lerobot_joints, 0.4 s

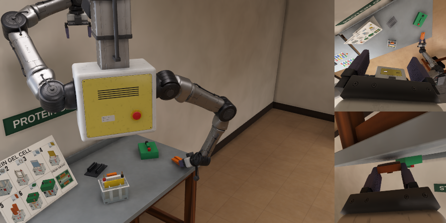R joints 21 65 -99 84 -86 -44 -21, 312 -447 38, 82 23 -53, -27 96 0, 49. L joints 131 23 -94 85 127 -105 66, 460 81 781, 1 0 -100, 0 -100 0, 94. Torso joints 540. Base. Camera -1279 226 1069, 87 -31 -38, -33 -94 1
{"right_j1.pos": 21.4, "right_j2.pos": 64.9, "right_j3.pos": -99.2, "right_j4.pos": 83.5, "right_j5.pos": -86.2, "right_j6.pos": -43.8, "right_j7.pos": -20.9, "right_grip.pos": 52, "left_j1.pos": 131.3, "left_j2.pos": 23.2, "left_j3.pos": -93.8, "left_j4.pos": 85.3, "left_j5.pos": 127.1, "left_j6.pos": -104.8, "left_j7.pos": 65.6, "left_grip.pos": 100, "t1.pos": 539.7, "forward.pos": 0.0, "left.pos": 0.0, "turn_left.pos": 0.0}

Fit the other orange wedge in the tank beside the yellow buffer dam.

{"right_j1.pos": 23.3, "right_j2.pos": 76.1, "right_j3.pos": -96.7, "right_j4.pos": 101.9, "right_j5.pos": -75.8, "right_j6.pos": -38.3, "right_j7.pos": -34.4, "right_grip.pos": 41, "left_j1.pos": 131.3, "left_j2.pos": 23.2, "left_j3.pos": -93.8, "left_j4.pos": 85.3, "left_j5.pos": 127.1, "left_j6.pos": -104.8, "left_j7.pos": 65.6, "left_grip.pos": 100, "t1.pos": 539.8, "forward.pos": 0.0, "left.pos": 0.0, "turn_left.pos": 0.0}
